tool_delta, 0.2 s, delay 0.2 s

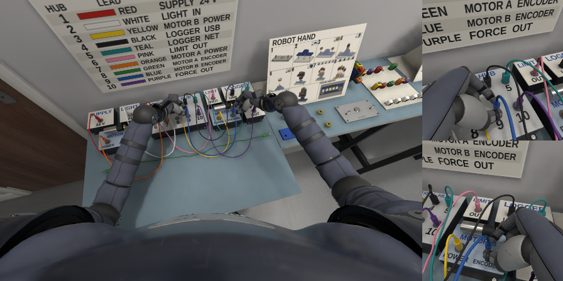R 99 587 442, -57 82 -9, -16 0 99, 1, tips 14 36 124, 16 59 126, 7 45 63, -10 43 56, -22 42 51. L -106 588 436, 56 82 14, 24 0 -97, 1, tips 14 -36 125, 16 -59 126, 7 -45 63, -10 -43 56, -22 -42 51. Base. Head 0 63. Camera 667, 0 89 45, 100 0 0

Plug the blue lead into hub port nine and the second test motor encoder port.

R496500505500500500499t502509497i501491497m500500500r500500500l501500500 L496499505500500500499t501491498i501509497m500500500r500500500l500500500 B500500500
